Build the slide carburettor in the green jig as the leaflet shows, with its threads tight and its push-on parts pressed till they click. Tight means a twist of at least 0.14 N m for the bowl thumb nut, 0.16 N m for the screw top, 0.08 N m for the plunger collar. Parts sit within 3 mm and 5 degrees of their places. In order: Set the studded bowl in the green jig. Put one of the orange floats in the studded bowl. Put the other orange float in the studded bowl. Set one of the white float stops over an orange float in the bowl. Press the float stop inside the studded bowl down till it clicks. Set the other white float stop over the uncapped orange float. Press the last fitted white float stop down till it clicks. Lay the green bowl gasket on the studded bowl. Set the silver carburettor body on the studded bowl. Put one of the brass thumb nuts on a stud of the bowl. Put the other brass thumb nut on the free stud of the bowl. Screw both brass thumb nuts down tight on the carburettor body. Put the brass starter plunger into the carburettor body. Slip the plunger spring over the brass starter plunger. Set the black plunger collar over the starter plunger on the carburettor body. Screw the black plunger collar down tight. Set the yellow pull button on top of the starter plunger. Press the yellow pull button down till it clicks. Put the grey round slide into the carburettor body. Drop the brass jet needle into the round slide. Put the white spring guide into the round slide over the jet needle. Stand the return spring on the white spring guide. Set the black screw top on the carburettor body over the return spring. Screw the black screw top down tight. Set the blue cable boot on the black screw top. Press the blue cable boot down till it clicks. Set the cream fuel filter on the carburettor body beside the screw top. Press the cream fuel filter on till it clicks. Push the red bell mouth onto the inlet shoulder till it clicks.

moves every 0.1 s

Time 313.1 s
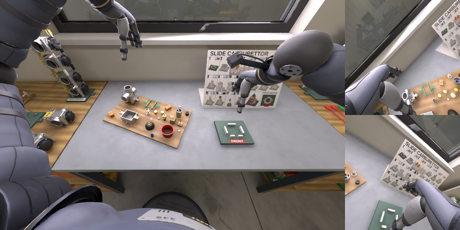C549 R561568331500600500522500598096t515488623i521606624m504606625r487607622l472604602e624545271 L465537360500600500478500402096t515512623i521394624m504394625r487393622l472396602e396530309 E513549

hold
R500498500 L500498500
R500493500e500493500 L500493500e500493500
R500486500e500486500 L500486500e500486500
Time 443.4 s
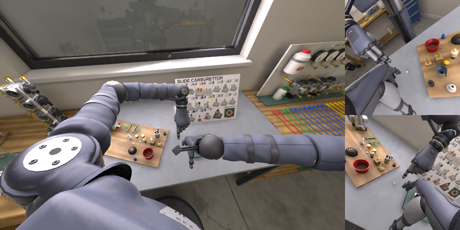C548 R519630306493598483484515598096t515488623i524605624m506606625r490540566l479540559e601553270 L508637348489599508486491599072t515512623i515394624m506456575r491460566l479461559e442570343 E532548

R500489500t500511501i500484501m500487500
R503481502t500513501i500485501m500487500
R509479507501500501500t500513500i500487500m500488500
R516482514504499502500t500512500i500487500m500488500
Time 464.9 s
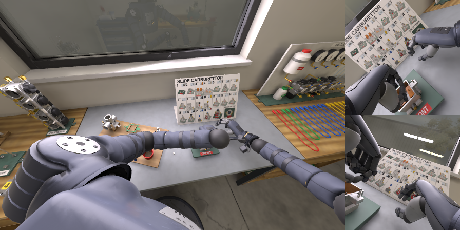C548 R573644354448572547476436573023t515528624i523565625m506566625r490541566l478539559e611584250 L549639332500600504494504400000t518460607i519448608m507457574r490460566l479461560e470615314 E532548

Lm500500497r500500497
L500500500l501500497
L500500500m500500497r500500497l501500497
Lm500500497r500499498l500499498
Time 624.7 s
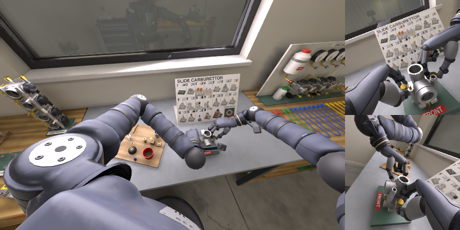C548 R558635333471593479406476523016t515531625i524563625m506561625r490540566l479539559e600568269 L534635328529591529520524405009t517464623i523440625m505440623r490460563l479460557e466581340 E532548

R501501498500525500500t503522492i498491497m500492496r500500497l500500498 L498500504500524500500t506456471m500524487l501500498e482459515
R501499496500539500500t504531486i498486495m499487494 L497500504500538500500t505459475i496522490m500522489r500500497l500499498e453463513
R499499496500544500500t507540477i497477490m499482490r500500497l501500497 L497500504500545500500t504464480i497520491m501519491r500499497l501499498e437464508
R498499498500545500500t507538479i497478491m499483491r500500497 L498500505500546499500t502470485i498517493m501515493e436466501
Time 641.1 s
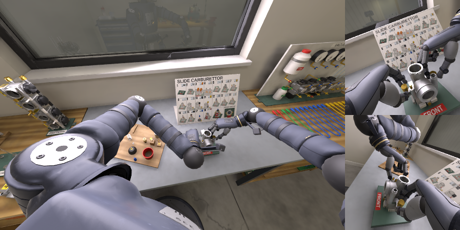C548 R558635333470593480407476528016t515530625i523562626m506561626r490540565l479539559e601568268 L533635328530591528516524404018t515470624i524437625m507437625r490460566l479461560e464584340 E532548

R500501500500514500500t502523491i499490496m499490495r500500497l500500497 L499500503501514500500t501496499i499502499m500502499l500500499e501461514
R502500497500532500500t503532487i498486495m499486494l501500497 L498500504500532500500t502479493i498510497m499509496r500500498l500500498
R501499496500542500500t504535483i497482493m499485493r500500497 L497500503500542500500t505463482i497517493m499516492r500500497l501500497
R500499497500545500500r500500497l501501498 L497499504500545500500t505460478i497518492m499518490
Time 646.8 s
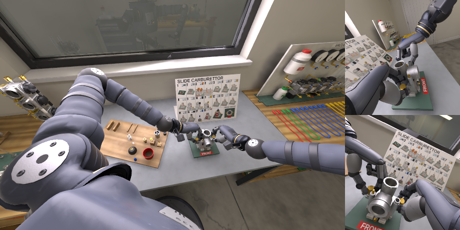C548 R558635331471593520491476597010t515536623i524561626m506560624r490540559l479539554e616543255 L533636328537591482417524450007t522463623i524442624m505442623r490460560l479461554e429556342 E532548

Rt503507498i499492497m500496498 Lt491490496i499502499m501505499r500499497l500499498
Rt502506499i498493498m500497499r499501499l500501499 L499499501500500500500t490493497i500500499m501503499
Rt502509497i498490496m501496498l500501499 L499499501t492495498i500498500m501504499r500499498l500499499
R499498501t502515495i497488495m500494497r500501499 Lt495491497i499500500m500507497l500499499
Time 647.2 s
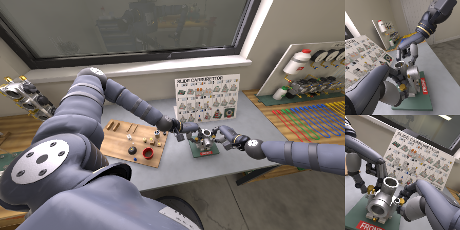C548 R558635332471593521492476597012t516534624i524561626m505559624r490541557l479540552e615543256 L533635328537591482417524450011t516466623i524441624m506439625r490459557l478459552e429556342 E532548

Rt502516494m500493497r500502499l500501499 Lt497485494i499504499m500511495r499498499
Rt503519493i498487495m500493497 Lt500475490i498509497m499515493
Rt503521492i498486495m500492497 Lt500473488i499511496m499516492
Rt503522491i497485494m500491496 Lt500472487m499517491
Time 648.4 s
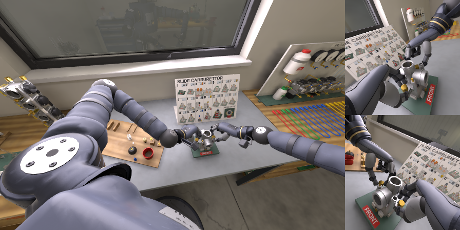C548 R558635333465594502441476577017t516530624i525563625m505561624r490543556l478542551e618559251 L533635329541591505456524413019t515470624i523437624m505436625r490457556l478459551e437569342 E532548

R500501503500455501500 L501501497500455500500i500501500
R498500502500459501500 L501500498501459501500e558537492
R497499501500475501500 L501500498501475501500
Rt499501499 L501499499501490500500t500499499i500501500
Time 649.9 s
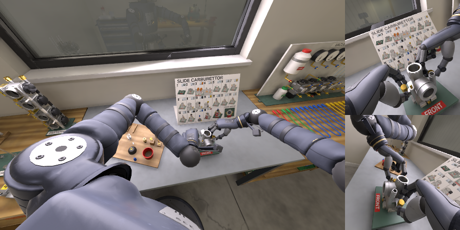C548 R558635332468593482410476535016t515532623i525563625m505562624r490543556l478542551e606567264 L533635328532591525508524403018t515470624i523438624m505435625r490457556l478459551e458583340 E532548

R500500500500496500500t501508498i498494498m501497499r500497510l501498508 L500500500500495500500i500497501r500503510l501502509
R499501501500489500500t503529488i497484494m500487494r500498507l501498506 L500500499500489500500t502482494i499506498m500509496r500502508l501502507e516507495
R499501501500485500500t506543475i496476489m499479488r500500502l501500502 L502501498500486500500t504467486i498516495m499516492r500500503l501500502e535485503
R499500500500500500500t506543475i496477490m499479489r500500497l501501498 L500500501500500500500t506456474i497523490m499522488r500500497e524463511
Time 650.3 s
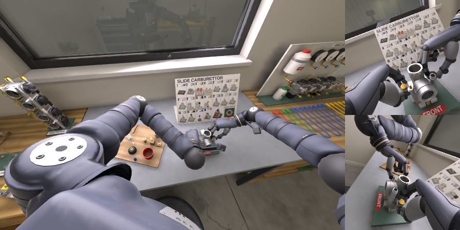C548 R558635332470593479406476526011t516534623i524560624m506560623r490540563l479539557e600569268 L533635328530591528518524404012t516466623i523437624m506439624r490460564l479461558e465583340 E532548

R500500499500520500500t506544472i495476489m499478488r500500497 L499499504501520500500t507455470i496526488m499523487r500500497e492458515
R500499497500536500500t505541475i493483492m499479489r500500497l500500498e545484462 L498499504500535500500r500500497l501499498e460462514
R498500497500544500500t503534480i494492496m500482491l500500498 L498500504500543500500t506458472i496523489m500521488r500499497l500499498e440468509
R499500498500545500500t502527486i497492496m501484493r500501497l500500498 L499500505500546500500t505462477i494521491m499519490l500500498e430474501
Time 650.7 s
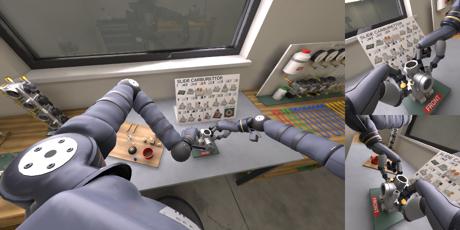C548 R558635332465593493424476561006t515538622i520555623m504563625r490541559l479540554e615563256 L533635328538591515479524405008t517462622i524438624m506440624r490459560l479459554e453567346 E532548

R500501499500543500500t502519492i501494498m501486494l500501498 L499500505500544500500t503468482i497518492m500516492r500499497l500500498e436474496
R499500499500542501500t500511496i500498499m502489495r500501497l500501498 L499500505500543499500t500471485i501520492m503511495l500499498e450473493
R499499499501542501500t500506498i499500500m501492496l500501498 L501500504500543499500t497474487i499518493m503506498r500499498l500499498e463479492
R500500499501536500500t499505498i500502500m501493497r499501499e485464519 L501499503500537499500t494476489i497515495m501505499e475486494
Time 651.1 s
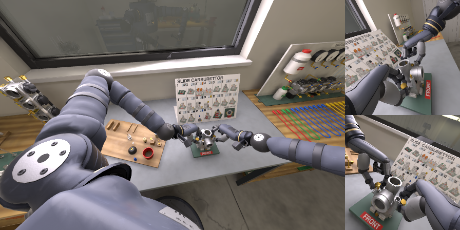C548 R557635332466593515474476594008t515536622i523556624m505563625r490542556l478541551e618548252 L533636329539591490428524435007t522463622i524438624m505444622r490458557l478458552e432557343 E532548

R502500500500521499500t500507498m500491496r499502499 L501498502500521499500t493478490i498513495m501503499r500499499
Rt501512496i500499499m500487494 L501498500500507500500t492481492i497512495m501503499
Rt502519493i499494498m500484493r500501500 Lt492484493i498511496m501503499
Rt502525489i498491497m499482491 Lt494483493m501505499
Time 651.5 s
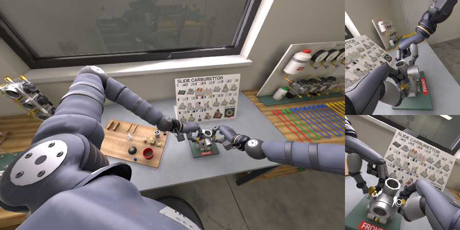C548 R557635331470593520491476597009t516536623i523557623m506563625r490543555l478542551e615543256 L533635328537591482417524450009t518463622i524438625m505440623r490457556l478458551e430554342 E532548

Rt502529486i498490496m499480489 Lt496481492i497512495m501507497
R501499501500498500500t501518493i499494498m500487495 L500500501500498499500t498488496i498507497m500505498
R502499501500494500500t500502499i500499499m501498499 L500500500500495499500t500498499i499501499m500502499
R501499502501486500500t500498500i500501500m499501500 L500500499500487500500t501501500i500499500m500499500e498514498
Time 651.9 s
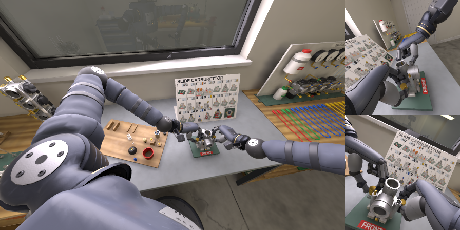C548 R557635331470593519489476597008t517537623i524557624m507563625r490543556l478542551e616544255 L533635328537591483418524448010t516464622i524438625m505439624r490457556l478458551e430555342 E532548

R501499503501473500500t499497500i500502500m500503500 L501500498500473500500t501502500i500498500m500498500e500531497
R502499503500463500500t499498500i500503500m500503500 L500500497500463500500t500502500i500497500m500497500
R504501503500459500500m500502500 L500500496500458500500
R504501503500457500500e488536511 L501501496500457500500i500499500m500499500
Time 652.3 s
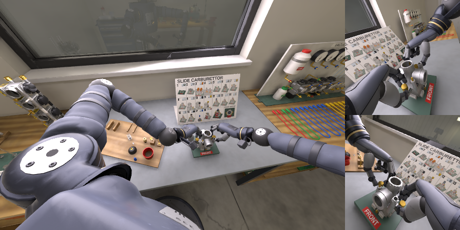C548 R557635332465593503445476580016t517532623i524560624m506566625r490543556l478542551e619558251 L533635328541591503452524415018t517468623i524434625m505436624r490457556l478458551e435569342 E532548

R502501503500455500500e473525529 L502501497500456500500i500501500m500501500
R499500504500455501500 L502501498501456500500
R498500502500469501500 L501500497501469500500
R499499500500486501500t499502499 L500500498500486501500t501498499
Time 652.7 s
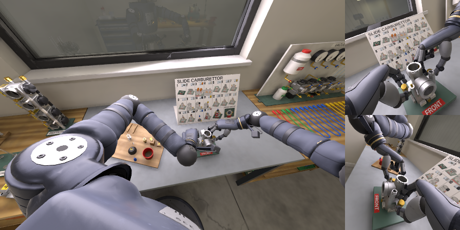C548 R558636332468593483411476538018t517531623i524561624m506566625r490543556l478542551e607567263 L533635328533591524505524403017t516469623i524435625m505437624r490457556l478458551e456585339 E532548

L500500499
hold
R499500500t499497501i500504501m500498500r500497507l501498506 Lt499504502i499500501m501499502r500502507l501502507
R499500501500496500500t499496501m500496500r500497510l501497509 L500500500500496500500t498506502i499503501m501501502r500502510l501503508
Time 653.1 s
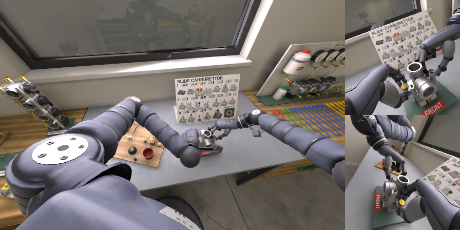C548 R558635332468593483410476535018t516531623i524561624m506566625r490542557l478541552e605567264 L533635328532591525508524403017t517468623i524435625m506437624r490458557l478459553e457586339 E532548

R499500501500492500500 L500500500500492500500m501503501r500502509
R499500501500489500500t500503500i500501501m500499500 L502500498500490500500t499496499i500503499m500502499e517505497
R499500500500489499500t503526491i498490497m499490495r500500499l500501499 L503501496499489499500t502471490i498513495m499512494r500500499l500499499e537474508
R499500499500499499500t506544477i497479491m499480489r500500497l501500497 L501500499501499499500t506454476i497522490m498520488r500500497l501500497e535449517
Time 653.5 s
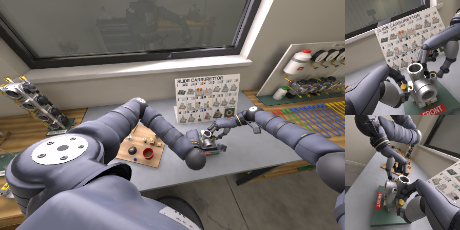C548 R558635332471593478406476522014t515532623i523562625m506561624r490540565l479539559e600568268 L534636327529591529521523405013t515467623i523439625m506440624r490460566l479461559e466584339 E532548

R501500499500517500500t508549468i496475488m499476486l501500497 L498498504501516500500t508453469i496526487m498525485l501500497e504449517
R501499497500533500500t507547469m498478487r500500497l501501497 L498498504500532501500t507455471i496525488m497524486r500500497l501499497e463467514
R499499496500542500500m497477487r500500497l501500497 L498499504500542500500t505457474i495523489m494523487r500500497l501499497e437475509
R498498497501545500500t506540475i494483492m499479489l500500498 L498499504501545499500t504463479i496520491m497520489
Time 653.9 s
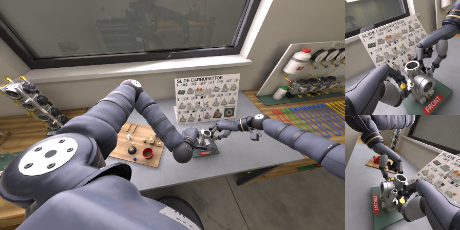C548 R558635332467594488417477550007t516537622i527556623m506560623r490540562l479539556e613564257 L533636328535592519492524403009t517464623i524440624m507440624r490460562l479460556e455567345 E532548

R497499498501544501500t505535481i494487495m499482492r500501497l500500498 L499498504500544499500t503468484i498517493m499516492r500500497l500500498
R497499498501542501500t504528486i494491496m500486494l500500498 L500498503500543500500t500474489i498513495m498512495l500500498
R496498498500541501500t502521491i495493497m502490496r500501497l500501498 L500498503500542500500t498479492i498510497m497509497r500499497l500500498e455481491
R497498499500539501500t501514495i497495498m504494498l500501498e484458521 L500499503500540499500t497484495i498507498m498507498l500499498
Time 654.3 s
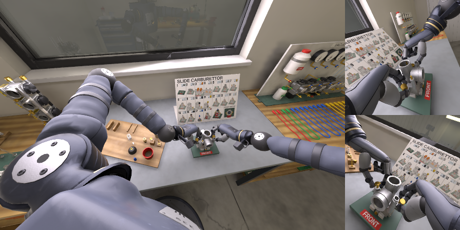C548 R557635332466593511462476589007t516537622i524558624m503560624r490541559l479539553e618549252 L533636328540592494436523427010t518466623i524440624m507441624r490460559l479460553e434557344 E532548

R500499499500526500500t500510497i498496499m502494498r500501498 L499499503500527499500t497487495i499506498m500504498e481496494
Rt500510497i499497499m501494498l500501499 L500499501t497488496m500504498r499499499
Rt501512496m500492496r500501499 Lt497492498i500504499m500503499l500499499
R502499501t501514495i498495498m500491496r499501499l500501499 Lt498488496i499507498m500506498r499499499
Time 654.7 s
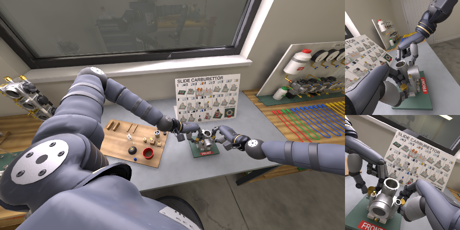C548 R558635331470593520491476597011t516535623i524559624m506562625r490542556l478541551e616543255 L533635328537591482417523450012t516466623i523439625m506440624r490459557l479459551e429555342 E532548

Rt500512496i498496498m500492497 L500499500500500499500t499484494i499508497m500508496r500499499
Rt500511496m500493497r500501500 Lt499487496i499507498m500506497
R500499500500497500500t500504499i500499500m500498499r501500500 L499499500500496500500t500495499i500502499m500502499
R501499501500491500500t500499500i501500500m500501500l500500501e508511491 L499499499501491500500t500501500i500499500m500499500r500501501
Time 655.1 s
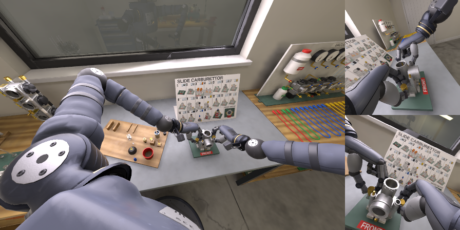C548 R558635331470593520490476597011t516535623i523560624m506561624r490543556l478542551e616543255 L533635328537591482417524449012t516466624i524439625m506440624r490458556l478458551e429556342 E532548

R500499502500477500500t500498500i501502500m500502500 L500499497501478500500t500502500i500498500m500498500e502519499
R500499502501464500500t499498500i500503500m500504500 L500499497500465500500t500504500i500497500m500497500e509536498
R502500502500458500500i500503500m500503500 L500500496500458500500t500503500i500496500m500496500
R503502502500458500500m500501500 L500501497500457500500i500498500
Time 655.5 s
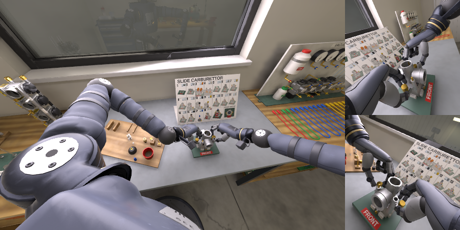C548 R557635332465594505448476582018t516531624i524563625m506565624r491543556l478542551e619556251 L533635328541591501448524418019t516470624i524435625m506436625r490459557l478458551e434568342 E532548

R502501503500457501500 L501501497500456500500t500502500i500498500m500497500r500500502l500502504e555541499
R500501503499455500500t500500499 L501501497500455500500r500501506l500501503
R498500502499464500500 L501500496500464500500l500502506
R497499500500482500500 L500500497500481501500t499501500r500500503l501501503
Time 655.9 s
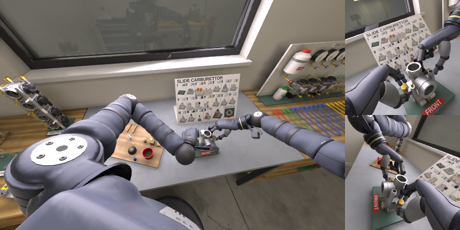C548 R558635332468593484411476539018t516531623i524563624m506564624r491543556l478542551e607566262 L533635328534591523503524403023t516472624i524433625m506434625r490460562l478460554e454585339 E532548

R498499499500495500500 Lr500500502l500500502
Rt500501500 Lr500500502l501500502
Ll500500502
Lr500500502
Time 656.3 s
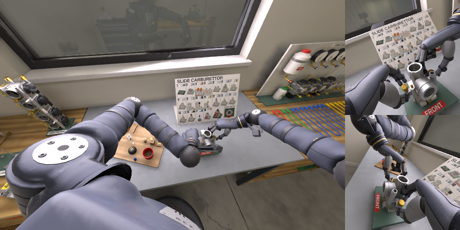C548 R558635332468593483410476535018t516531623i524563624m506564624r491543556l478542551e606566264 L533635328532591525508524403024t515472624i524433625m506433625r490460564l479461557e457586339 E532548

Lr500500502l500500502
R500500500500498500500t499496501i500499501m501497501r499498510l501498508 L500500500500498499500t500497500i500504500m500504500
R500500500500494500500 L500500499500494500500e510503498
R499501500500490500500i500497501m500497501l501498507 L501500499500490500500i500504500
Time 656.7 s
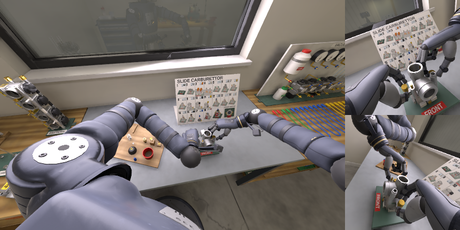C548 R558635332469593482409476533019t516529623i524563625m506563625r490541561l478540555e604567265 L533635328532591526511524403021t515471624i524435625m506435625r490460566l478461559e458587338 E532548

R499501501500488500500t500510498i499496499m500497498r500500502l500500502 L504501496499489500500t500497500i500504500m500503500e529489503
Rt499503501i500499500m500499500r500500501 L502501498500493500500e540457513
R501500499500509500500t500503501 L499499503501509500500t500497501i499500500e518446518
R502500497500527500500t501515495i499491497m499492497r500500499l501500499 L497499505501526501500t502481493i498510496m499509496r500500498l501500499
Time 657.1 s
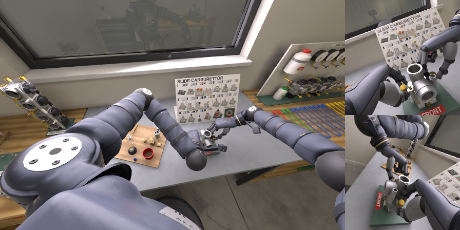C548 R558636332471593479406476523015t515530624i523560625m506561625r490540566l478539559e602568267 L534636327529591529520524405015t515469624i524439625m506438625r490460566l478461560e469574342 E532548

R501499496500540500500t504534484i497482493m499483492r500500497l501500497 L496500503500539501500t505462481i497518492m499517491r500500497l501500497e443476511
R500499497500545500500t505535482i496480492m499481490 L496499503500545500500t505461478i497520491m499519490
R499498497500545500500t504528487i497484493m499485492r500500497 L497498504500545499500t503469484i497515494m499515492r500500497l501500497
R498498498500543500500t503526489i498484494m498485493r500500497l501500498 L499498503500543499500t501471486i496515494m499517492r500500497l501500498e446465498
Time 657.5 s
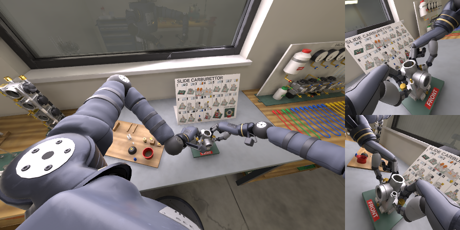C548 R558636332465594500439477575011t516534623i523559625m507559625r490540563l479539557e618560251 L533636328540591506460524412009t517465623i525442624m507440624r490460563l479461557e446562345 E532548

R498498498501541501500t502522491i499486495m498487494l501500498 L500498503500542500500t500474488i496513495m499514494l500500498e452475493
R498497498501540501500t502517494i498490497m500490496r500500497l500500498 L500498503500542500500t499478491i498511496m500511496r500500497l500500498e457488490
R499498498501532500500t502510497i498495498m501494498l500500498 L499497503500533499500t499483494i499508498m499508497l500500498
R500499499500516499500t502507499i498497499m500495499r500501497l500500498 L499497502501517498500t498485495i499506498m499507498r500499497l500499498
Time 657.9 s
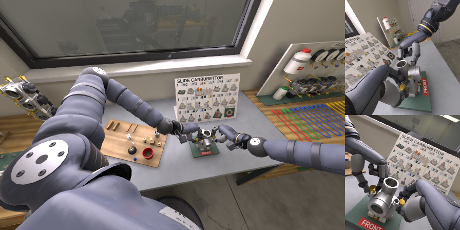C548 R557635332468593518483476596011t515533623i524558625m506559625r490540560l479540554e616544255 L533635328538591485421523443010t517466623i524442624m506440624r490460560l479461554e430555342 E532548

Rt501504499i499497499m500496499l500501498 L500498501501505499500t498490497i499504499m500505498l500499498
Rt501503499i499498499m500497498 Lt498492498i499503499m500504499r500499498l500499498
Rt501502499m500498499r500502499l500501500 Lt498494498i499502499
Ri500498499m500499499r500501501l500500501 Lr499499499l500499499
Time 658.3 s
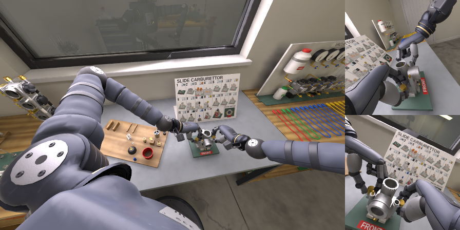C548 R557635332470593520491476597013t515531624i524559625m506559625r490541558l479541552e614542256 L533635328537591483417524450012t516467624i524441625m506439625r491459557l479459552e429555342 E532548

Rt501507498i500497499m500497499 Li499503499
Rt501513496i499494498m500494497 Lt498490497i499505498m500506497r499499499
R501498500t502521493i498490497m500491496 Lt499485495i498508497m500509496r500498499
Rt502522492i498489496m499490495r499501498l500501499 Lt499484494
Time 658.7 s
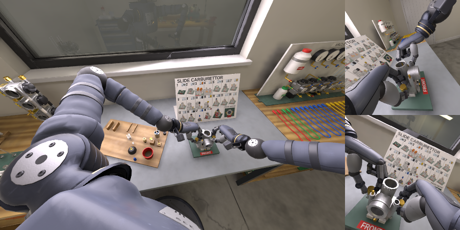C548 R557635332470593520491476597011t516532623i524558625m506559625r490542559l478540553e615542256 L533635328537591483417524450011t516466624i524441625m506440625r490458556l478459551e429555342 E532548

Rt502521493l500501498 Lt499483494i498508497m500509496
Rt502518494i498490496r500501498 Lt499483494m500510496
Rt501513496i498493497m500493497 Lt499487496i499507498m500508497
R501499500500496500500t500504499i499498499m501498499r500500501l500500501e505507495 L499499499500496500500t500496499i500502499m500503499
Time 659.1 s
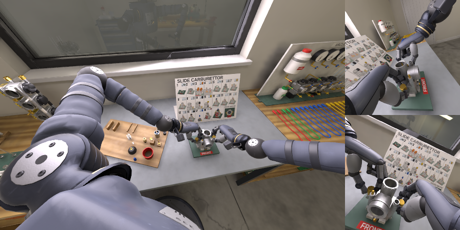C548 R558635332470593520491476597011t516532624i524558625m505558625r490543557l478541552e615542256 L533635328537591483417524450011t516466624i524441625m506439625r490457556l478459551e429555342 E532548

R500499500500490500500t500499500i500501500m500501500e511514488 L500499499500489500500t500501500i500499500m500499500
R500499502501477501500t500498500i500502500m500503500 L500499497500476500500t500502500i500498500m500498500e502524498
R500499503501464501500t500497500i500503500m500504500 L500500496500464500500t500503499i500496500m500497499
R502500502500458500500t500498499i500504500m500504500e502541494 L499500497500458500500t500502500i500496500m500496500e530536503
